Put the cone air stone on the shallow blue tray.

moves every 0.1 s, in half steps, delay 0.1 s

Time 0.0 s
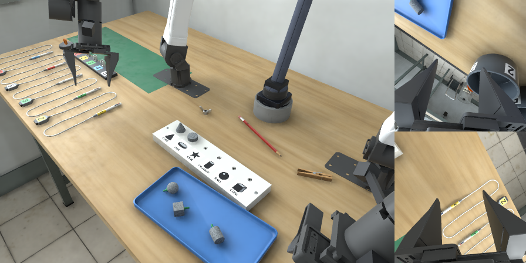C541 R435602421484585450414463464075 L539607302454588491573532440075

hold
R506498499501494506500
R517496495505484513500
R533494492509468527500
R546492487511454539500
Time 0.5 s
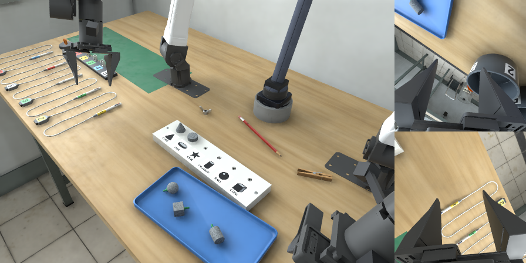C541 R437601420483585450419459458075 L539607302454588491573532440075

R555494488512444544500
R557500487514442544500
R557504489514440544500
R557504489512438543500
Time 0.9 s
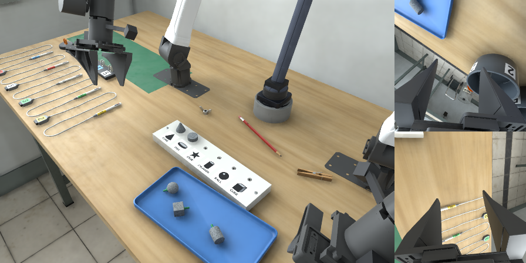C541 R448600417478584450453446430075 L539607302454588491573532440075

R557506489510436543500
R557508487510436541491
R557510487508436541500
R557510487505434540492
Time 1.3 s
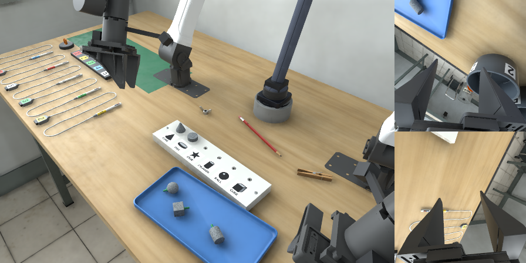C541 R461601414478581445508445417066 L539607302454588491573532440075

R555514488503436538500
R556516485501434538493
R556518485501432536500
R556518485499432537493
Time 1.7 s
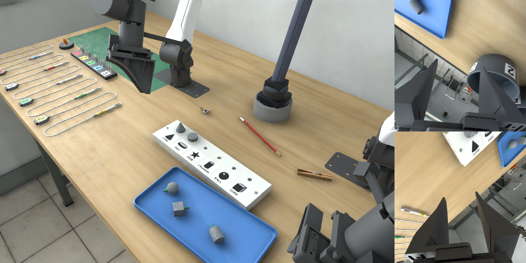C541 R472603412484577438554454429052 L539607302454588491573532440075

R554522486497432537500
R554526486496432535493
R554532484495432538500
R552534482495434540500
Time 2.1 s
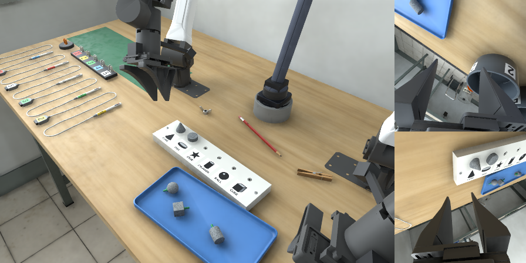C541 R482608408495573432588470462038 L539607302454588491573532440075

R545538481495440538500
R535540481494448536500
R523540483496460531500
R512536488498472525500
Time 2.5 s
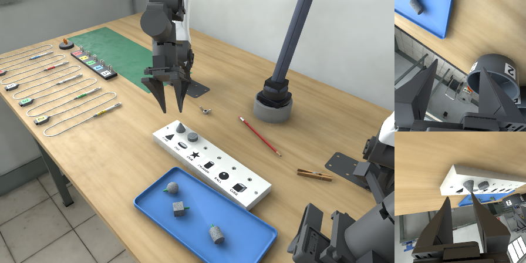C541 R489614405502571429599490493038 L539607302454588491573532440075

R504524491499482516500
hold
R502508500
hold
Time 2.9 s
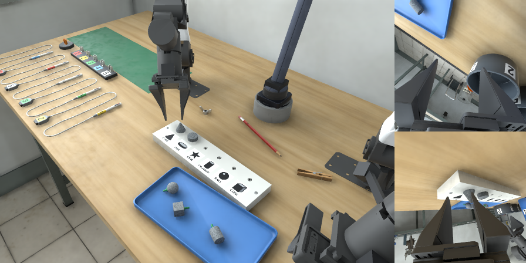C541 R490617404503570429600499503038 L539607302454588491573532440075

hold
R508506501501496504500
R518506499501490506500
R521508492501488506500
R515512485
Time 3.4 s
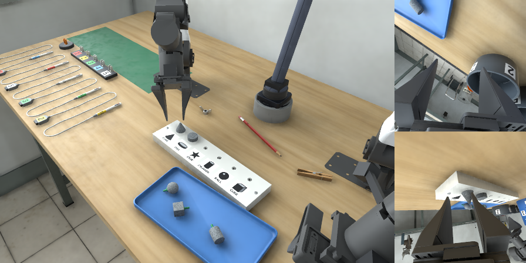C541 R492617403504571429600501507038 L539607302454588491573532440075

R510514480
R508512476
R504510479
R503508483
